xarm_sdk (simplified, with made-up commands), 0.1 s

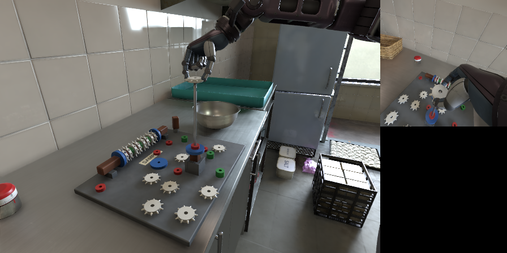R 489 -200 282, -12 44 -89, 97 26 0, 20, tips 12 16 104, 13 60 106, 6 37 55, -8 36 49, -18 34 44. Base. Camera 156 186 372, 62 -68 -40, -74 -67 -1
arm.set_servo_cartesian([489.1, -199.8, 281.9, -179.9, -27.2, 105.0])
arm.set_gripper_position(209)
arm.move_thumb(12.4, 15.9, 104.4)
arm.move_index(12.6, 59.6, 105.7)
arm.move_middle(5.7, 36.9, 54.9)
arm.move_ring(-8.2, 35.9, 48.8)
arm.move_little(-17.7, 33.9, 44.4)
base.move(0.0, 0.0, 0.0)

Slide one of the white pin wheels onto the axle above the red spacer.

arm.set_servo_cartesian([488.7, -199.9, 254.1, -179.9, -27.2, 104.9])
arm.set_gripper_position(49)
arm.move_thumb(12.8, 21.8, 103.6)
arm.move_index(13.3, 52.6, 104.5)
arm.move_middle(5.7, 36.9, 55.0)
arm.move_ring(-8.3, 35.9, 48.2)
arm.move_little(-17.4, 34.4, 44.1)
base.move(0.0, -0.2, 0.0)
